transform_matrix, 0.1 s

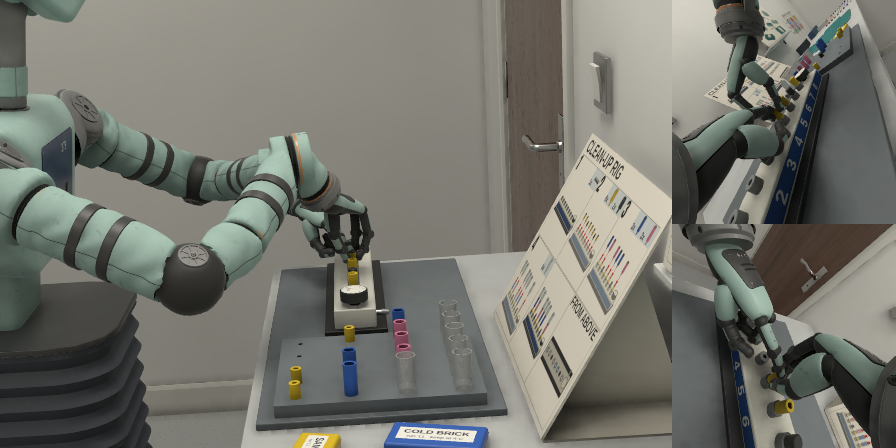R 537 8 82, 5 4 -100, 77 64 7, 6, tips 12 30 104, 20 48 106, 5 49 105. L 505 69 48, 20 -25 -95, -61 72 -32, 0, tips 28 -65 80, 26 -115 87, 5 -34 53. Base. Camera 549 -1659 576, -2 97 -26, 100 0 -7
right matrix: -0.640 0.767 0.052 0.537 0.768 0.638 0.044 0.008 0.000 0.068 -0.998 0.082; gripper: 0.006; thumb: 0.012 0.030 0.104; index: 0.020 0.048 0.106; middle: 0.005 0.049 0.105
left matrix: -0.767 -0.611 0.198 0.505 -0.642 0.724 -0.251 0.069 0.010 -0.320 -0.947 0.048; gripper: 0.000; thumb: 0.028 -0.065 0.080; index: 0.026 -0.115 0.087; middle: 0.005 -0.034 0.053
base: 0.000 0.000 0.000

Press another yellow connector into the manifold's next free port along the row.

right matrix: -0.641 0.766 0.049 0.538 0.768 0.639 0.046 0.008 0.004 0.067 -0.998 0.081; gripper: 0.000; thumb: 0.015 0.041 0.101; index: 0.019 0.043 0.103; middle: 0.005 0.044 0.103
left matrix: -0.766 -0.621 0.166 0.506 -0.643 0.738 -0.202 0.069 0.003 -0.262 -0.965 0.034; thumb: 0.028 -0.066 0.079; index: 0.024 -0.085 0.104
